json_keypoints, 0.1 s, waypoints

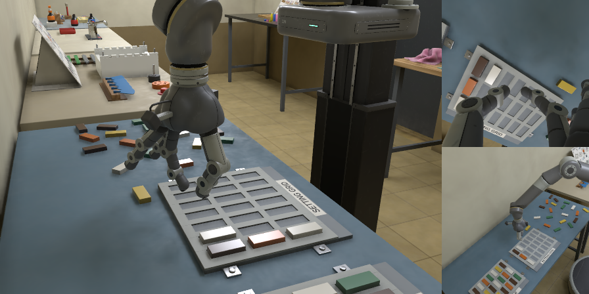R 629 355 91, 0 -1 -100, 40 -92 0, 21, tips 0 -23 176, 30 124 157, 0 21 178, -30 124 157. Base. Camera 900 965 419, -44 -82 -37, -88 47 0
{"arm": {"points": [629.4, 355.6, 210.9, 621.0, 373.9, 90.8, 637.4, 335.9, 90.9], "thumb": [0.0, -23.3, 175.8], "index": [30.3, 124.2, 157.0], "middle": [0.0, 21.4, 178.0], "ring": [-30.3, 124.2, 157.0]}, "base": [0.0, 0.0, 0.000]}

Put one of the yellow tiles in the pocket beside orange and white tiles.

{"arm": {"points": [641.9, 315.3, 214.8, 628.8, 330.3, 94.6, 655.1, 298.5, 94.9], "thumb": [0.0, -23.5, 175.8], "index": [30.3, 124.3, 156.9], "middle": [0.0, 21.4, 178.1], "ring": [-30.3, 124.3, 156.9]}, "base": [-0.4, 0.0, 0.000]}
